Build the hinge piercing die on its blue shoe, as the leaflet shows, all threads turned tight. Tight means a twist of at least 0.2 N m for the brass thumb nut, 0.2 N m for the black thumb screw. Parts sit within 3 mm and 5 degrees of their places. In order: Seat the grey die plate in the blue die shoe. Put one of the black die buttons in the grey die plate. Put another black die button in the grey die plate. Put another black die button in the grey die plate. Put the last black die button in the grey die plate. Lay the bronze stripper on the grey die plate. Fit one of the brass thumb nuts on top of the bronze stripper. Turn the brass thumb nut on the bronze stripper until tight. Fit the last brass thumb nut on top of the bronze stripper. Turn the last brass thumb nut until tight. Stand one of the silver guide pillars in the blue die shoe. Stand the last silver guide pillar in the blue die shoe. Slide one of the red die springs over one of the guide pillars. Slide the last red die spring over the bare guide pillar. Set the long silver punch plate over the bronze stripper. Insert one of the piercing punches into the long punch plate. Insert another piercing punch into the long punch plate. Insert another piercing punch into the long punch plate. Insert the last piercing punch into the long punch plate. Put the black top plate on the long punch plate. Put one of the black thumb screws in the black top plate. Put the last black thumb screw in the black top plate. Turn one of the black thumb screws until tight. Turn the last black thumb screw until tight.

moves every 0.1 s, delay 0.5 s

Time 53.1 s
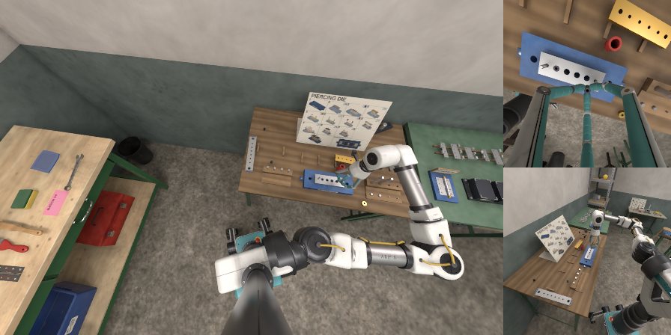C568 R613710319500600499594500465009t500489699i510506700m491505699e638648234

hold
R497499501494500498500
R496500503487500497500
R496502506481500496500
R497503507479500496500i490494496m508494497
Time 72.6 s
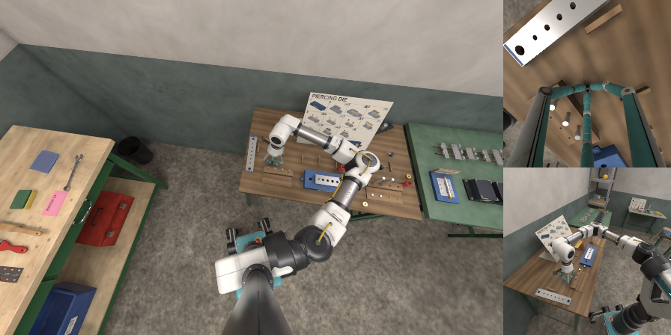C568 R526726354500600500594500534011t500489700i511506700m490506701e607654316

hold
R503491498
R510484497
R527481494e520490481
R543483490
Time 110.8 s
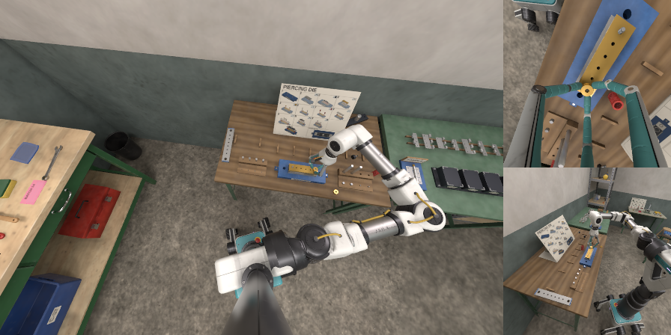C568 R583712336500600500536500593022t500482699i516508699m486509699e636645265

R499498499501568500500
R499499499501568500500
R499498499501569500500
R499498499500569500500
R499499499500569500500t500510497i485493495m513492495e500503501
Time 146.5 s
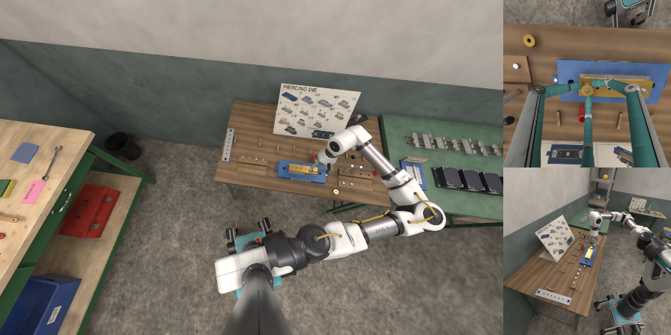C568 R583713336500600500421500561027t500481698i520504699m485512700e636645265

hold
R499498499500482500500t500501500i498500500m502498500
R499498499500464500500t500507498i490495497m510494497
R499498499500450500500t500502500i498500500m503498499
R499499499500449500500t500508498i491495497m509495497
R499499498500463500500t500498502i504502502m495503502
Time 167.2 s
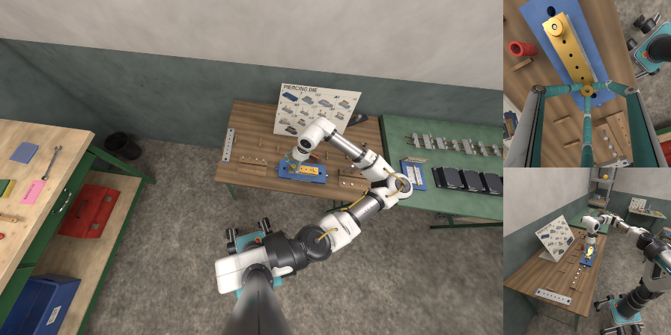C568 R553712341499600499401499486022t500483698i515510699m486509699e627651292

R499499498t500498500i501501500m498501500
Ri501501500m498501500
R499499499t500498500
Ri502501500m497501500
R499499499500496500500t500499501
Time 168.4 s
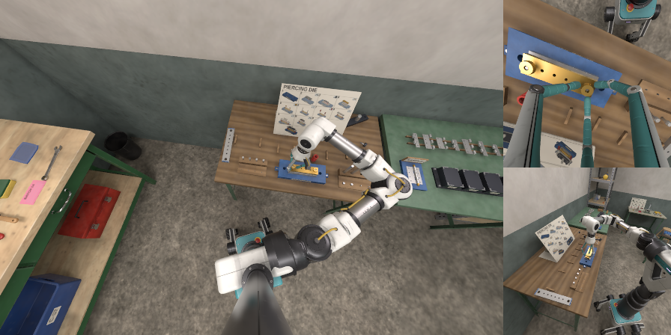C568 R553712341499600500401500513032t500478700i519512700m481512700e626652292

R500499499501433501500
R499498499500432500500
R499499499500432500500
R499499499501432500500
R499499499501433500500
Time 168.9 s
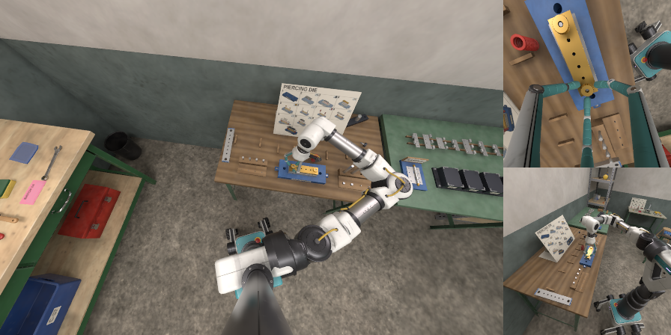C568 R553712341499600499431499427033t500477699i519512700m480512700e626651292

R499498499501433500500
R499498499500433500500e500497499
R499499499500432500500
R499499499500432500500
R499499498501432501500
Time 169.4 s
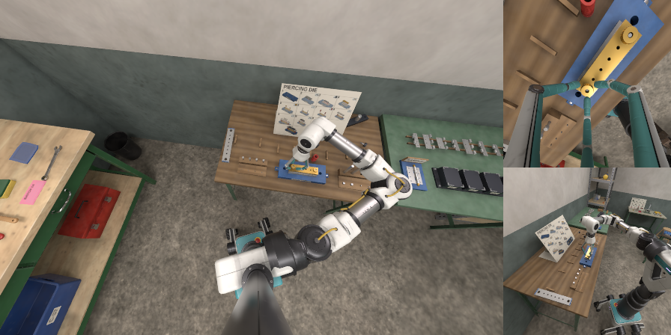C568 R553712341499600499513499401033t500477699i519512700m480512700e626652292

R499499499500433501500
R500498499500433501500
R500498499500433500500
R499499499501432500500
R499499498501432500500
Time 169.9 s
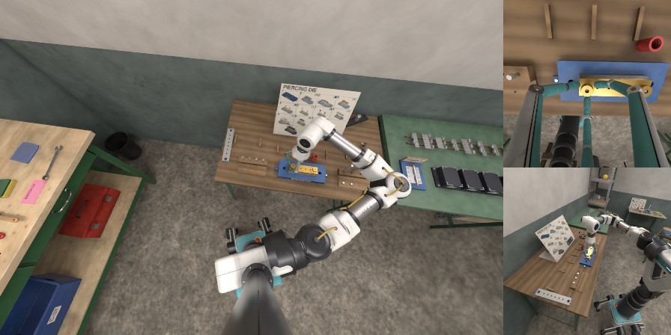C568 R553712342500600499593500464033t500477699i519512700m480512700e626652293

R499499498501432501500
R500498499500433501500e503497496
R500498499500433500500
R499498499500436500500
R498499499500454500500
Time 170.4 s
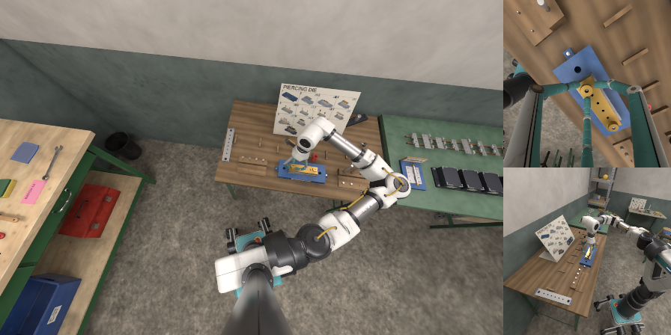C568 R553712342500600500582500557033t500477699i519512700m480512700e626653293

R499499499500475500500
R499499499
Rt500503500i497498500m503498500
Rt500505500i495497500m505497500
hold
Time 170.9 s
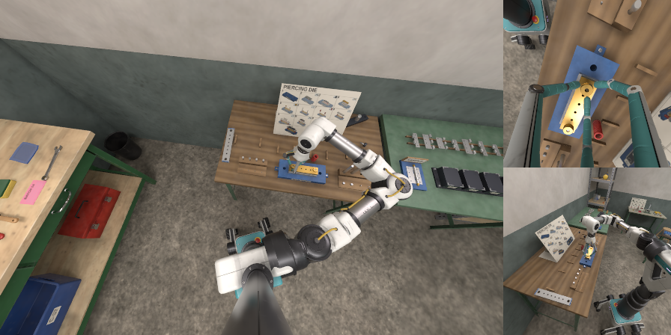C568 R553712341500600500511500599033t500477699i519512700m480512700e626651292

Rt500505500i495497500m505497500
Rt500502499i497498499m503498499
Rt500506498i491495497m509495497
Rt500511496i486491494m514492494
Rt500513496i484490493m516491493
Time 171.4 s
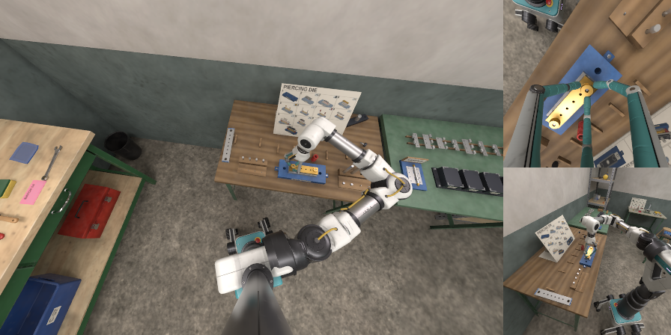C568 R553712341500600500498500600025t500481700i516510700m484510700e626652292

R499498499500503500500t500512496
R499498499500522500500i485491494
R499498499500543500500
R499498498500559500500m515491494
R499498499500566499500
R499498499500568499500
R499498499500568499500e500497499
R499498499500568500500
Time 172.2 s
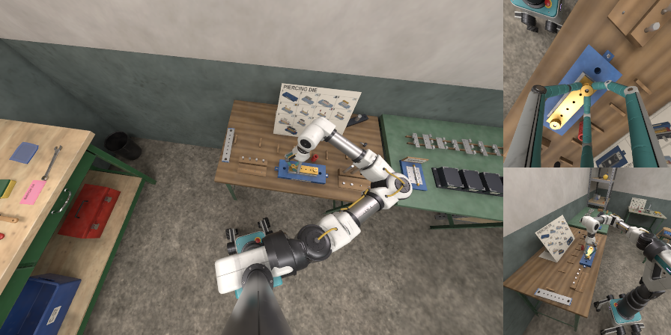C568 R553712341500600499510501599021t500483699i515508699m486509699e626652292

R499498499500569500500i483493494m514490494
R499498499500569500500
R499498499500569499500
R499498499500568499500
R499498499500568499500
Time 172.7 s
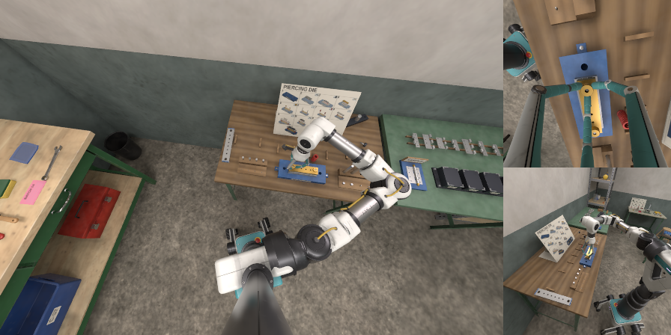C568 R553712341500600499586500550021t500483699i515508699m486509699e626652293

R499498499500569499500
R499498499500569500500
R499498499500569500500e502497497
R500498499500568500500
R500498499500568499500
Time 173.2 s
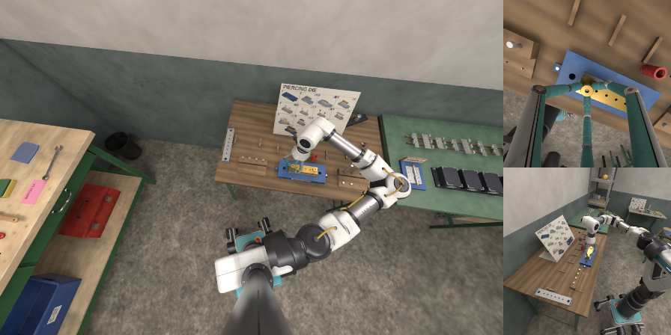C568 R553712341500600499589500455021t500483699i514509699m486509699e626652293

R499498499500569499500
R499498499500569499500
R499498499500569500500
R499498499500568500500
R500498499500568500500
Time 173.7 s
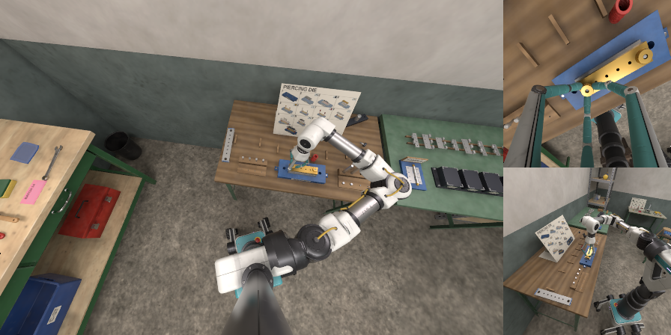C568 R553712341499600500512500401021t500483699i514509699m485509699e626652292

R499498499500568500500e502497497
R499498499499569500500
R499498499499569500500
R499498499500565500500t500508498i488493496m511492496
R499498499500545499500t500503500i496498499m504497499
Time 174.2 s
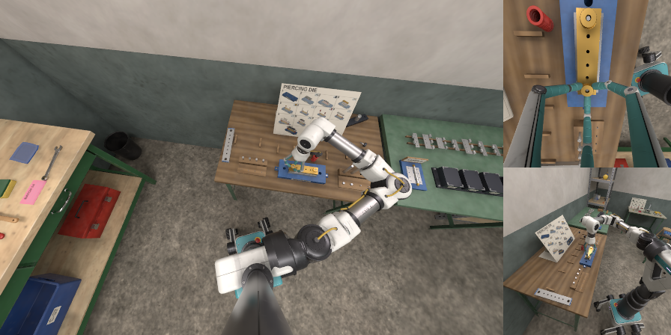C568 R553712341500600500424499436021t500483699i514509699m485509699e626652292

R499498499500522499500t500499500i500501500m499500500
Ri501501500m499501500
R500499499500500500500t500498500i501501500m498501500
Rt500498500i501501500m498501500
Rt500498500i502501500m498501500
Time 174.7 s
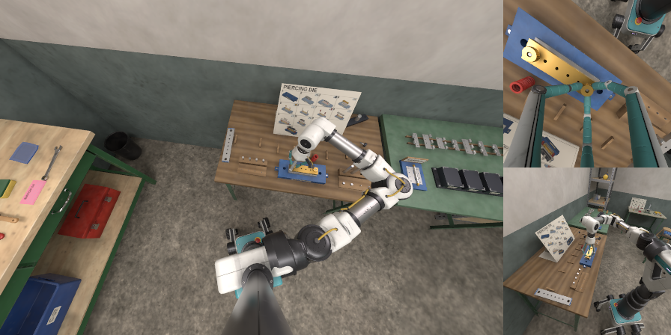C568 R553712341499600500405500532022t500483699i515509700m485509699e626651292

Rt500499500
Ri502501500m498501500
R499498498500488500500t500499500
R499498498500467500500
R499498499500447500500t500498500m499500500
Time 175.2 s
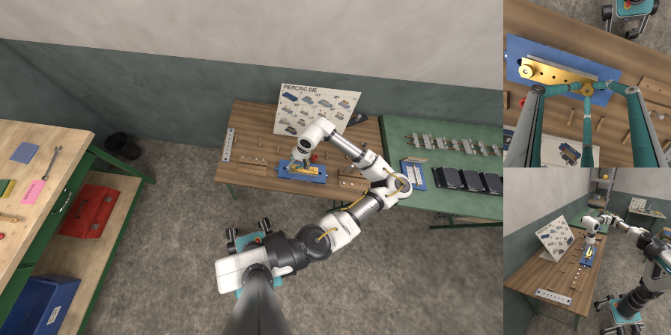C568 R553712341500600499407500536028t500480699i517511700m483511699e626651292

R499499499500436500500
R499499499500433501500
R499499499500432501500e502497497
R499499499501432501500
R499498499501432500500
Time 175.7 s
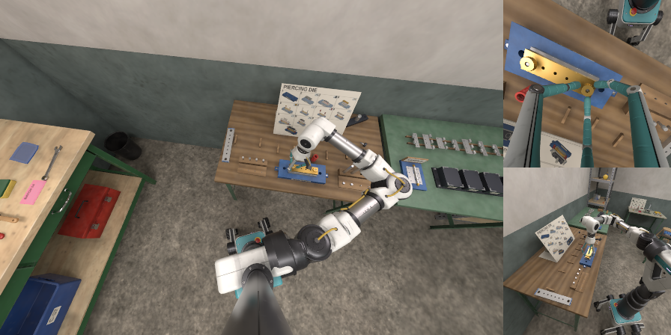C568 R553712341500600499400500498032t500478699i519512700m481512700e626652293

R499499498501432500500
R499499498500431500500
R499499499500431500500
R499498499500432500500
R499498499501432501500
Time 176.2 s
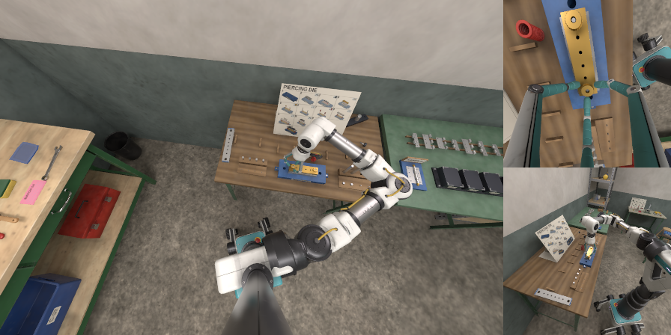C568 R553712341499600499438499422033t500477699i519512700m480512700e626651292

R499499499501432501500
R500499499501431501500e503497495
R499499499500431500500
R499498499500432500500
R499498498500432500500
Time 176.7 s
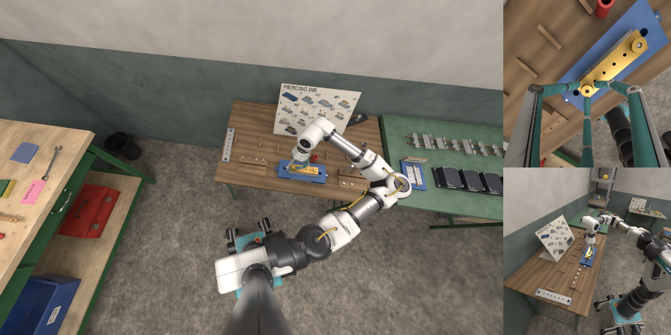C568 R553712341500600499540499408033t500477699i519512700m480512700e626652293

R499498498501432501500
R500499498501431501500
R499499499500431500500
R499499499500431500500
R499499499500432500500
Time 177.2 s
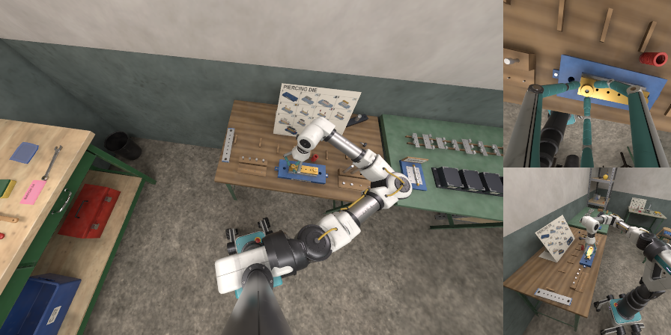C568 R553712341500600499596500473033t500477699i519512700m480512700e626652293

R500498499500432500500e502497497
R500498499500432500500
R499498499500432501500
R499499499500443501500
R499499499500464500500
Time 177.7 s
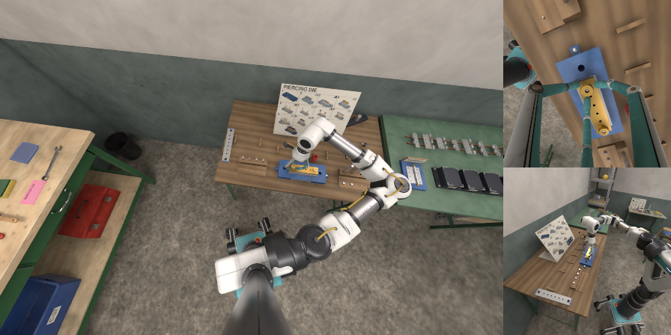C568 R553712341500600500575500566033t500477699i519512700m480512700e626652293

hold
hold
Rt500504501i495497500m504497500
hold
Rt500504500i495497499m504497500
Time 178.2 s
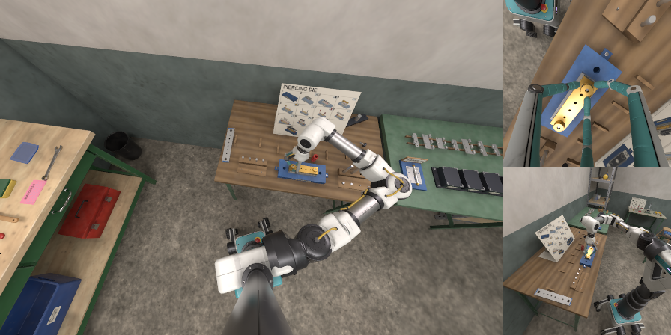C568 R553712341499600499498501600033t500477699i519512700m480512700e626652293

Rt500506500i499499500m505498500
Rt500502500m505498500
Rt500503499i495497499m504498499
Rt500507497i488493496m509494496
Rt500509496i486492494m511493495
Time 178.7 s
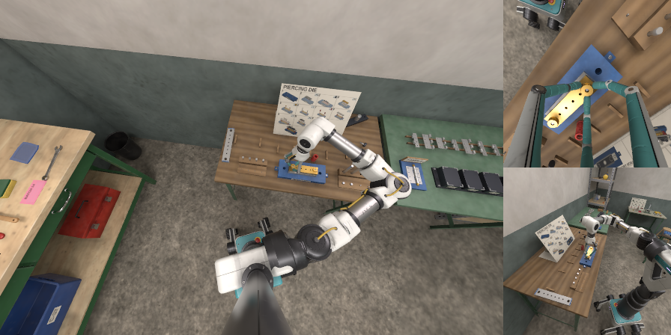C568 R553712341500600499494501600024t500482700i516510700m485509700e626652293

R499499498500512500500t500509497i487493495
R499499498500533500500i488493495
R499499498500552500500
R499498499500563500500i488493496
R499498499500567500500
R499499499500568499500
R499499499500569499500e503497497
R499499499500569499500
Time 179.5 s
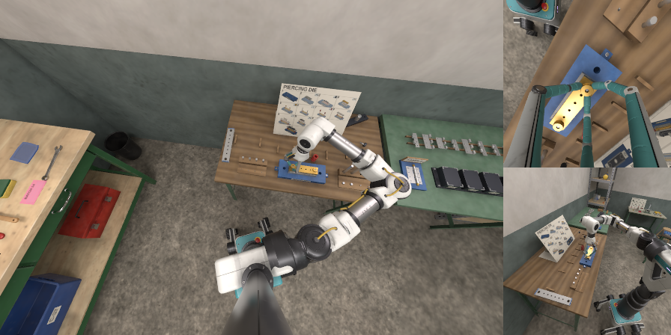C568 R553712341500600499523501597022t500483699i515509699m486509699e626652293

R499498499500569500500
R499498499500569500500
R499499499500568499500
R499499499500568499500
R499499499500568499500
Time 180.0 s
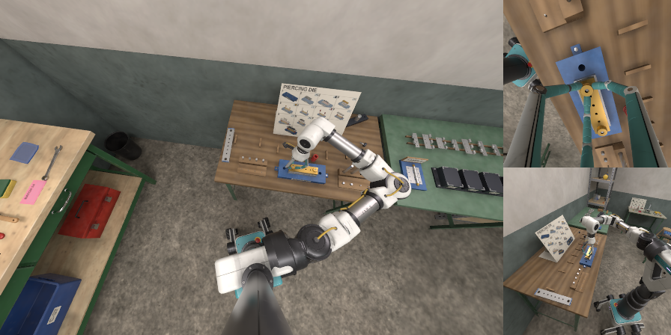C568 R553712341500600499594500535021t500482699i515508700m486508699e626651293

R499498499500569500500i488494496m510493496
R499499499500569500500
R499499499500569499500e502497497
R499499499500568499500
R499498499500568499500
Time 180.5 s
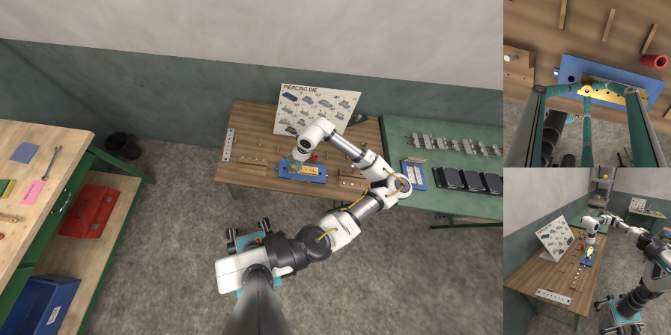C568 R553712341500600499581500441022t500483699i515509700m485509699e626652293

R499499499500568500500
R500499499500569500500
R500499499500569499500
R499498499500569499500
R499498499500568499500
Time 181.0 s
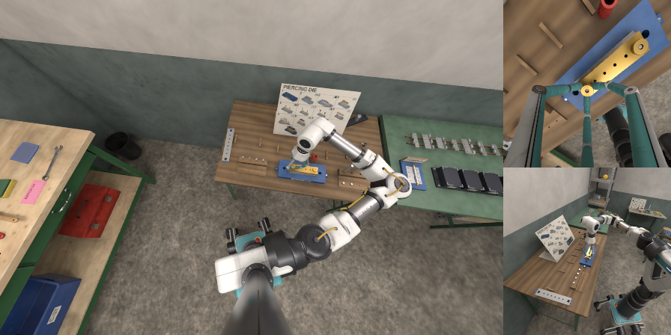C568 R553713342500600499496499400022t500483699i514509700m485508699e626652293

R500499499500568500500t500509498i487492495m513492495
R500499499500568500500i486492495e503497496
R500499499500569500500
R499498499500556500500t500504499i493496498m506496498
Rt500499500i500499500m500499500
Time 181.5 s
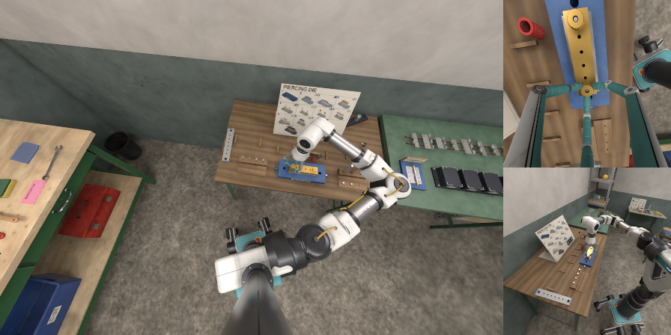C568 R553713341500600500414500449022t500483699i515509700m485509699e626652293

R499499499500513500500t500499500i501500500m499500500
Rt500498500i501501500m498500500
Rt500498500i501501500m498501500
Rt500497500i502502500m497501500
hold
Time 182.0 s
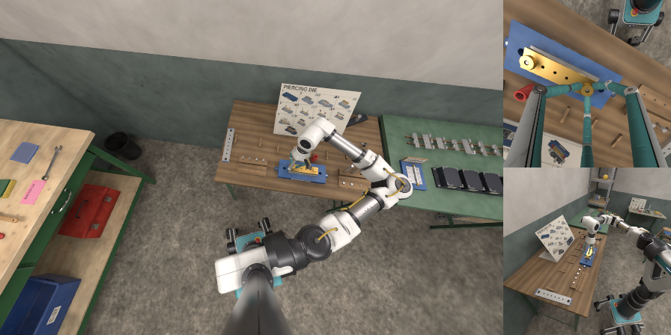C568 R553712341500600500405500531023t500482699i516509700m485509699e626651292

Ri502502500m498501500
R499498499500496500500t500499500
R499498499500478500500i501500499
R499498499500457500500
R499499499500441500500
R499499499500435500500
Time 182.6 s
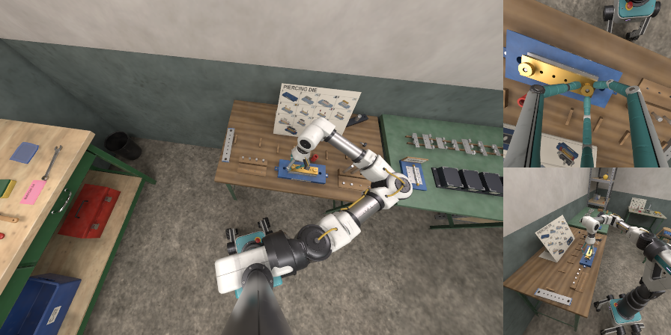C568 R553712341500600500406500533031t500478700i519511700m481511700e626651292

R500499498500433500500
R500499498500433500500
R500498498500433500500
R499498499500433501500e502497497
R499499499500432501500
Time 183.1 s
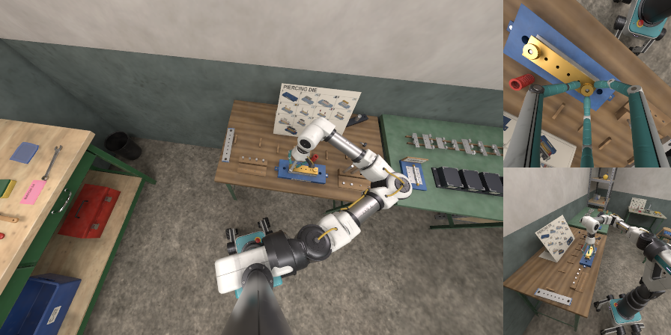C568 R553712341500600499403500477032t500478700i520512699m481511700e626652293

R499499499501432501500
R499499498501432500500
R499499499501433500500
R499499499500433500500
R499498499500433500500
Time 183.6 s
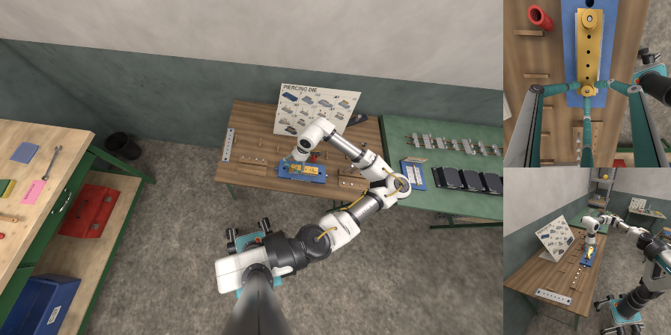C568 R553712341500600499464499407032t500478700i520512699m481511700e626652293

R499498499500432501500
R499498499500432501500
R499499499500432501500e502498497
R500499499501433500500
R500499499501433500500
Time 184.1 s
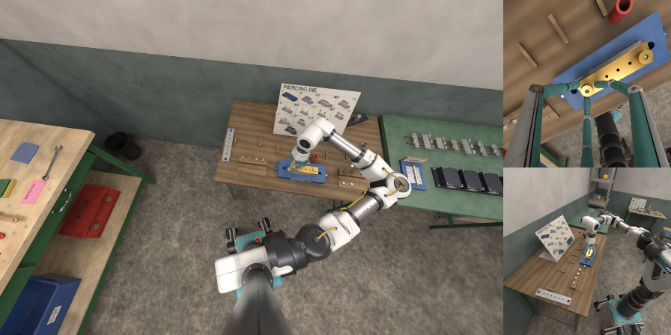C568 R553713341500600499557499418032t500478700i520512699m481511700e626652293

R499498498501433500500
R499499498500432501500
R499498499500432501500
R499499499500432500500
R499499499500433500500e503498497
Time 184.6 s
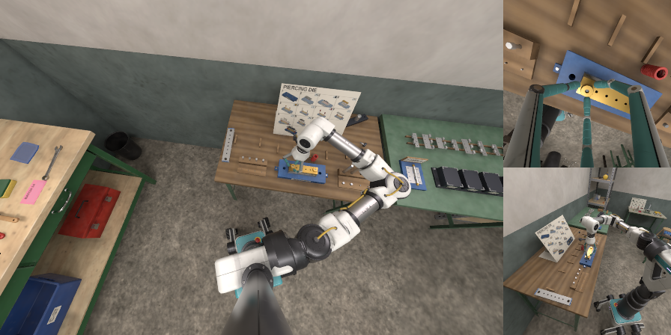C568 R553713341500600499600500492032t500478700i520512699m481511700e626652293

R499499499500433500500
R499498499500436500500
R499498499500454500500
R499499499500475500500
hold
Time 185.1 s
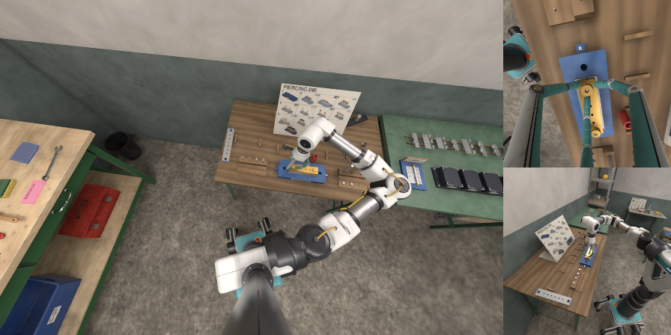C568 R553713341500600500562500578032t500478700i520512699m481511700e626652293

Rt500503500i498499500m503498500
Rt500505500i496498500m505497500
Rt500505500
Rt500501500i496498500m505497500
Ri496498501m501500500
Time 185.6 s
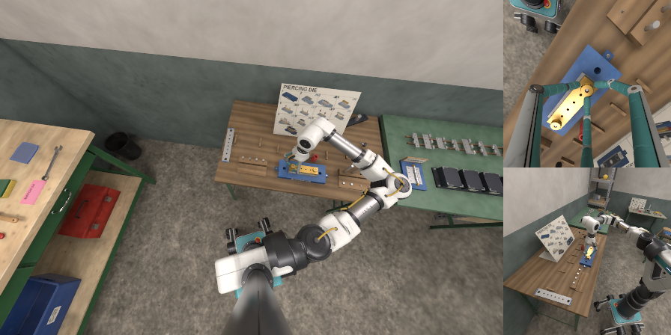C568 R553712341500600500498500600032t500478700i520512699m481511700e626652293

Rt500503499i498499500m503498499
Rt500509497i493495497m509495496
Rt500513496i488492494m515491494
R499499498500503500500t500510497i490493496m512493496
R499498498500522500500m511493496
R499498498500543500500
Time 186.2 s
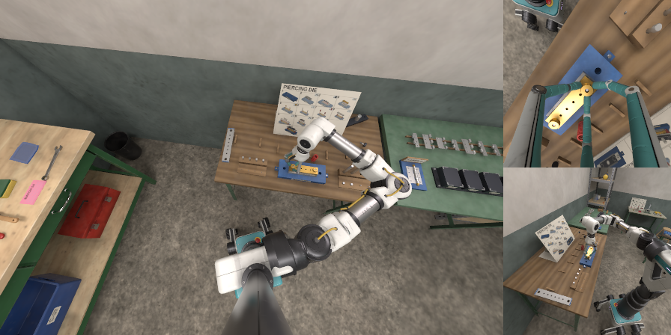C568 R553712341500600499498501600024t500481699i515510700m485509700e626652293

R499498499500559500500
R499498499500566500500
R499498499500568499500i489495496m509491496
R499498499500569499500e500497499
R499498499500568499500
R499498499501568500500
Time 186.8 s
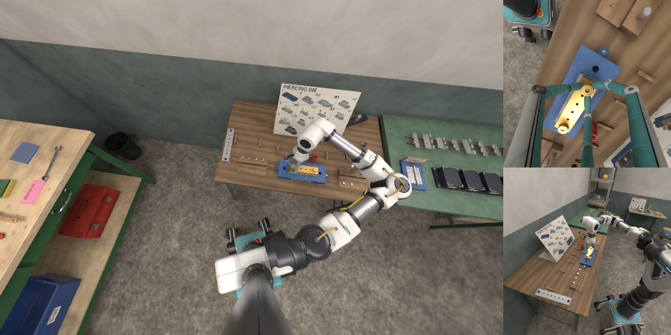C568 R553712341500600499544501590022t500482699i516508699m486509699e626652293

R499499499501569500500
R499498499500569499500i489496496m510491496
R499498499500569499500
R499498500500568499500
R499498499500568500500
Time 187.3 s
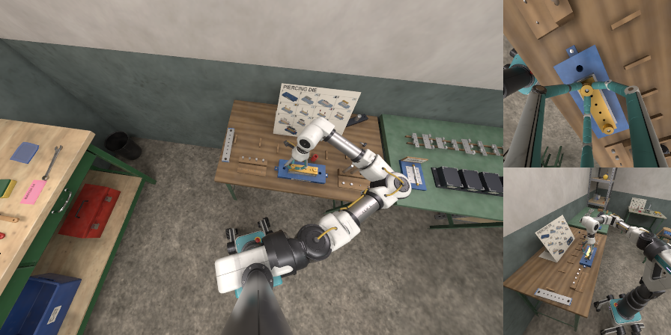C568 R553713341500600499597500523022t500482699i515508699m486509699e626652293

R499498499500569500500
R500498499500569500500e501497497
R499498499500569499500
R499498499500568499500
R499499499500568499500m512490495
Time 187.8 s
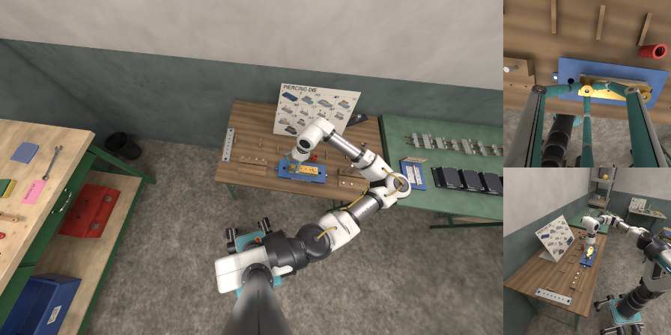C568 R553713341500600499573500431022t500482699i515509699m485509700e626653293

R500498499500568500500t500508498m511491496
R500498499500569500500
R500498499500569500500
R499498499499569499500
R499498499499568499500t500508498i489494496m512490495e502497499
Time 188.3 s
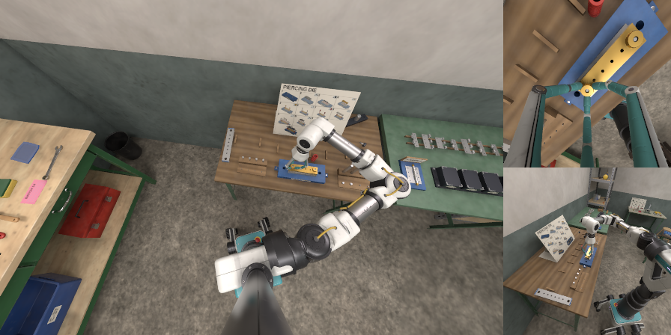C568 R553713342500600499482499402022t500483699i515509699m485509700e626652293

R499499499500568499500m511490495
R500498499500569499500
R500498499500565500500t500506498i492496497m508493497
R500498499500545500500t500502499i497499499m503498499
R499498498500522500500t500499500i500501500m499500500
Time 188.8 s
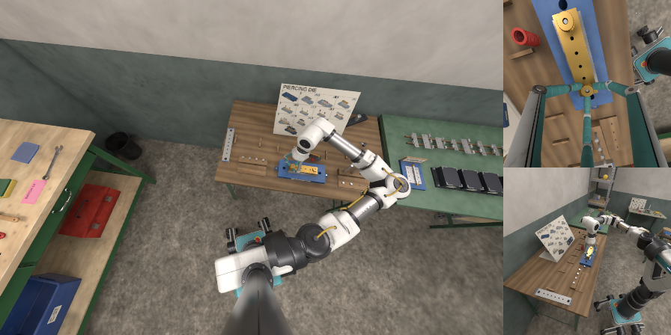C568 R553713342500600499408499461022t500483699i515509699m485509700e626653293

Rt500498500i500501500m498501500
R499499498500500500500t500498500i501501500m498501500
R499499499t500497500i502501500m498501500
Ri502501500m498501500
Rt500498500m497502500
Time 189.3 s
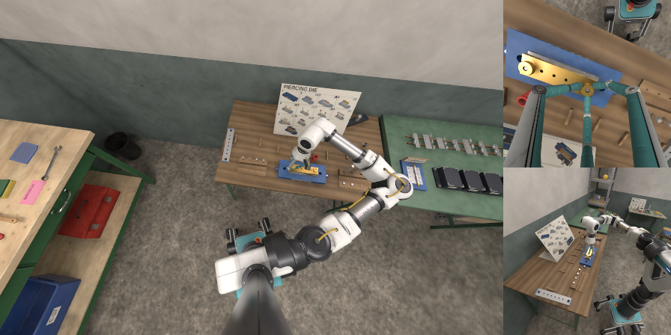C568 R553712341500600500407500537024t500482699i517510699m485509700e626651292

Ri501500500m498501500
R499499499500488500500t500499500i501500500
R499499499500467500500
R499499499500448500500
R499498499500437500500
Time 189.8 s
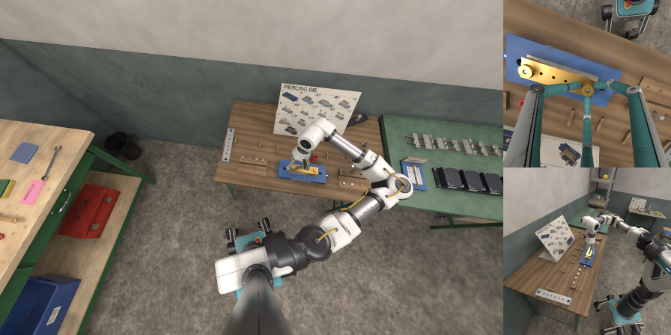C568 R553712341500600500407500536031t500478699i519511699m481511700e626651292

R499498499500433500500
R499498498500432501500
R500499498500431501500e502497496
R500499498501431501500
R500498499501431500500
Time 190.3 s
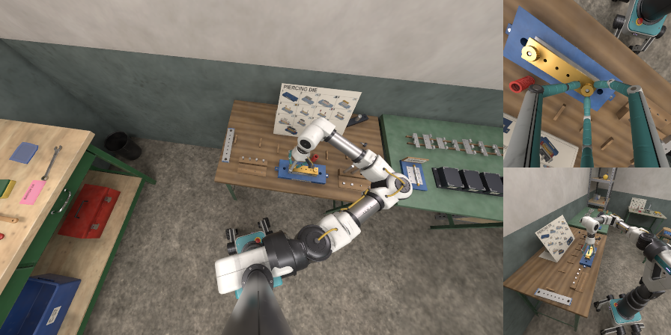C568 R553712341500600499402500480032t500477699i519511699m480511700e626652292

R499499499501432500500
R498499499500432500500
R499499499500432500500
R499499499500432500500
R499498499501431501500
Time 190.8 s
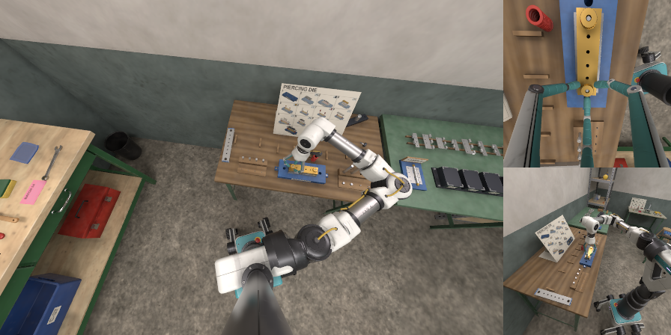C568 R553713341500600499463499407032t500477699i519511699m480511700e626652293

R499498499501431501500
R500499498500431501500e501497497
R500499498500432500500
R499499499500432500500
R499498499501432500500
